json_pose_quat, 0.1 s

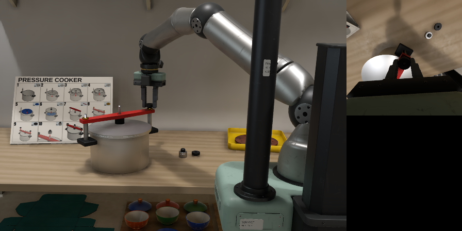R 562 423 206, 0 0 -100, -29 -96 0, 30. Base. Camera -830 323 498, 97 1 -23, 1 -100 2
{"arm": {"position": [0.562, 0.423, 0.206], "rotation": [0.000, -0.990, 0.144, -0.001], "gripper": 0.030}, "base": [0.000, 0.000, 0.000]}

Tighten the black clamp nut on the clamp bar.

{"arm": {"position": [0.563, 0.423, 0.206], "rotation": [0.000, -0.922, 0.387, -0.001], "gripper": 0.020}}
